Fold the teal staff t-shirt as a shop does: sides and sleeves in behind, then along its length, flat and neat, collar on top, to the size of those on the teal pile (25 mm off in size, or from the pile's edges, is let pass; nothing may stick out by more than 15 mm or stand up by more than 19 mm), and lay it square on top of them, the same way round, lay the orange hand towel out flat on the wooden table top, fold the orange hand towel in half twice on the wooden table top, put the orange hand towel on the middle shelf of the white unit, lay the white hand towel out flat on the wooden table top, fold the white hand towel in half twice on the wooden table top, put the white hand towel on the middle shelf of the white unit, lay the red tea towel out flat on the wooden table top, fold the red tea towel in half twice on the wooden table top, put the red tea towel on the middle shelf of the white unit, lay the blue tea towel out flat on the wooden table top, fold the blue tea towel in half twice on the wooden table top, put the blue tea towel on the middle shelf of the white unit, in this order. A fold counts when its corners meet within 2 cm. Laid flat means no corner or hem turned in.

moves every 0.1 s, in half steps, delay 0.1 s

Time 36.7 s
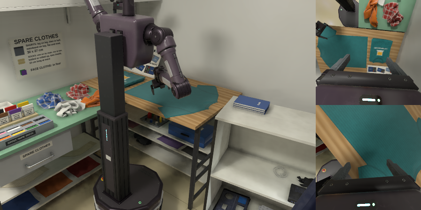C525 R518686687510588547597482514110e538632575 L439572759500600500422500563110e389507701

R522524438490554519500e471490464
R521522439489550518500e474488467
R519520440489548515500e478488469
R516516443491544514500e479488473
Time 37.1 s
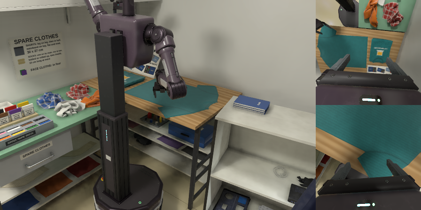C525 R521690675513592536598494480110e531629567 L439572759500600500422500563110e389507701

R514514447492540512500e482488473
R513514451492536509500e484488476
R510512454493532507500e486488481
R508508458494526505500
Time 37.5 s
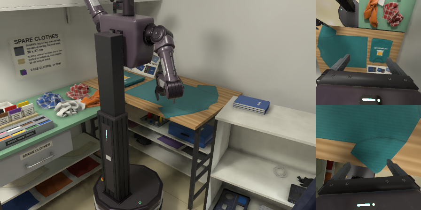C525 R524693664515595527589499454110e527627562 L439572759500600500422500563110e389507701

R506506465496522504500
R506506471496518504500
R504504478497514503500
R504502483497510500500
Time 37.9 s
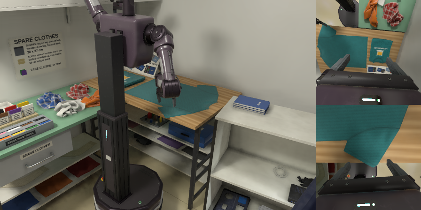C525 R526695658515596522581500441110e524625559 L439572759500600500422500563110e389507702

R502502490497506500500
hold
hold
hold
R500498497
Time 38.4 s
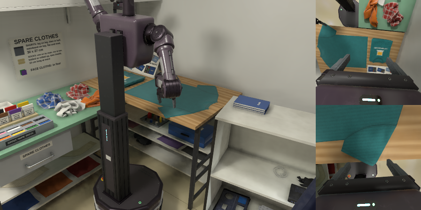C525 R526695657516597520580500439110e525624559 L439572759500600500422500563110e389507702

hold
hold
L500500497
L500504500499502499500
L501508501500506497500
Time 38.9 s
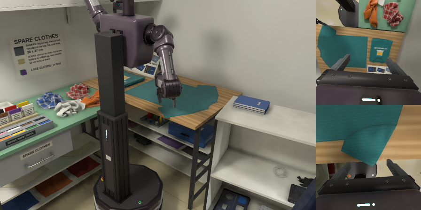C525 R526695657516597520580500440110e525624559 L439573759500600499423501563110e389507702

L503512503500508497500
L504516504499510496500e486518520
L505520506498512494500e481524527
L507524507499512493500e481526527
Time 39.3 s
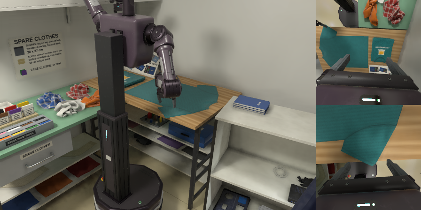C525 R526695657516597520580500440110e525625559 L440577760504600498428504569110e386511706

L508528509501514492500e479528527
L512532508501518492500e478532530
L514536506499518490500e478538533
L515540508499518487500e475544535
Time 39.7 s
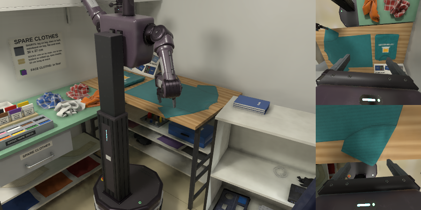C525 R526695657516597520580500440110e525625559 L442583763509600497436508576110e381518712

L519540510501520486500e474550537
R499500499 L525544510501520483500e475558538
R490496506 L488500511500500500500
R493496504 L490500506
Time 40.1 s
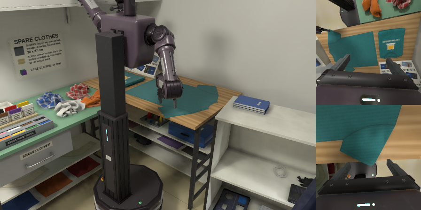C525 R526695656515597520580500439110e526625559 L444587763513599496441511580110e379522715

hold
hold
hold
hold
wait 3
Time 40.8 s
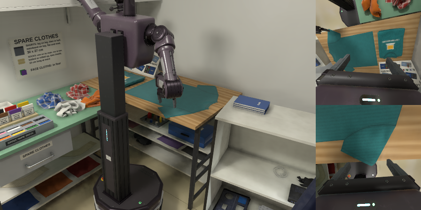C525 R526695657515597520580500440110e526624559 L444587763513599496441511580110e379522715

hold
R494498502
R491498505 B500498500
R490500506 B500496500
R488500508 B500494500
R487498509 B499493500
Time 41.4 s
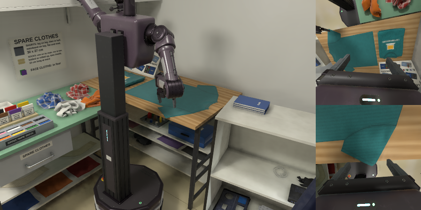C525 R526695657516597520580500439110e529625559 L445587763514599496441511580110e380521714

R485498510 B499491500
R485498510 B500489500
R485500513 B500488500
R484500515 B499487500
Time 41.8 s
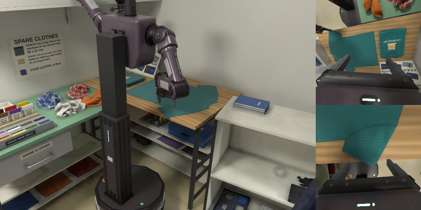C525 R526695657516597520580500439110e538627562 L449587759514599496441511580110e384521711

R479500516 B499486500
R476498516 B499486500
R475498517 B499485500
R475498520 B499485500
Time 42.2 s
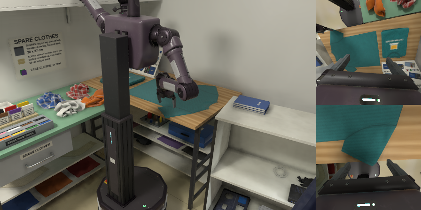C525 R526695657516597520580499439110e550630566 L453587756514599496441511580110e388521706

R475498520 B499485500
R476498518 B499484500
R476500518 B499484500
R478500517 B500485500
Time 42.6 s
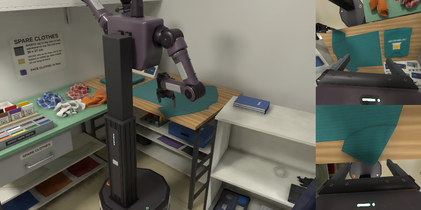C525 R526695657516597520580500439110e558633570 L459587750514599496441511580110e394522702

R479498516 B500486500
R478498517 B499487500
R479498516 B499488500
R481498512 B499489500
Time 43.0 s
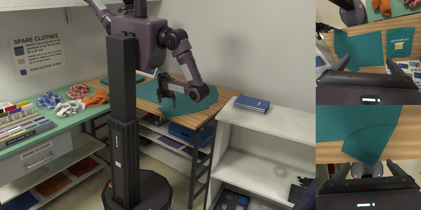C525 R526695657516597520580500439110e564635573 L463587747514599496441511580110e398522698

R485498510 B499491500
R488498508 B500492500
R490500506 B500494500
R493500504 B500495500
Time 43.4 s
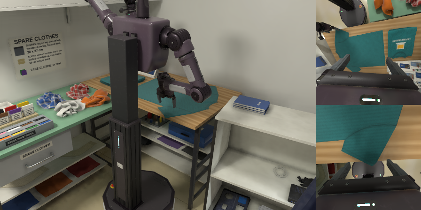C525 R526695657516597520580500439110e566636575 L465587744514599496441511580110e401522695

R496498501
R497498500
hold
hold
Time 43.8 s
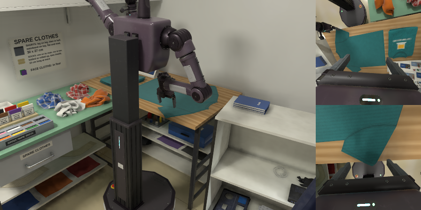C525 R526695657516597520580500440110e566636575 L466587744514599496441511580110e401522695

hold
hold
hold
hold
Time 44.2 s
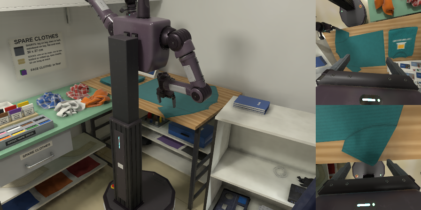C525 R526695657516597520580500439110e566636575 L466587744514599496441511580110e401522695

L500504500501502499500
L502512506
L506522513502504496500e497520521
L510530520503508495500e491534529
